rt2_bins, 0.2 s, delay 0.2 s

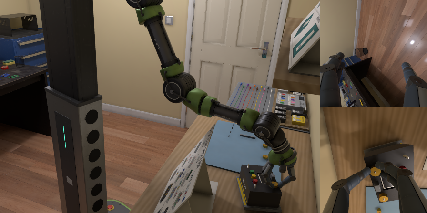R 178 -790 948, 0 0 -100, -46 89 0, 13, tips 0 -15 143, 12 12 145, -12 19 147. L 216 646 918, 54 41 -74, -62 -40 -67, 126, tips 0 75 145, 12 -74 147, -12 -74 147. Base. Camera -750 -1027 1620, 69 59 -41, 66 -75 3

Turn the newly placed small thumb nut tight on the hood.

0 129 129 137 128 128 130 214 128 127 128 128 130 128 128 130 127 128 128 128 128 128 128 0 128 128 128 128 128 128 128 128 128 128 128 128
